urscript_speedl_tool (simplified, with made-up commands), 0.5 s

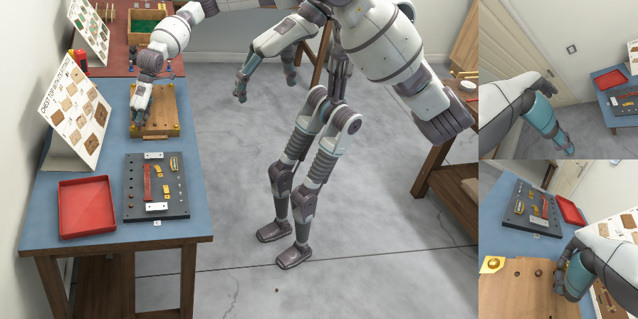R -294 1050 1447, -2 100 5, -32 4 -95, 1, tips 24 42 134, 27 71 136, 9 55 80. L 112 491 859, 0 100 0, 86 0 51, 119, tips 21 14 152, 30 -130 154, 6 -130 154. Base. Camera 1906, 6 64 77, 99 -10 0

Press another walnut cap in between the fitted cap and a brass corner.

right: speedl(in_tool([-0.001, 0.000, 0.011, 0.03, -0.03, 0.00]), a=5)
right: rq_move(255)
right: set_thumb([0.000, 0.000, 0.000])
right: set_index([0.000, 0.000, 0.000])
right: set_middle([0.000, 0.000, 0.000])
left: speedl(in_tool([0.000, 0.000, 0.000, 0.00, 0.00, 0.00]), a=5)
left: rq_move(0)
left: set_thumb([0.000, 0.000, 0.000])
left: set_index([0.000, 0.000, 0.000])
left: set_middle([0.000, 0.000, 0.000])
set_base([0.000, 0.000, 0.000])
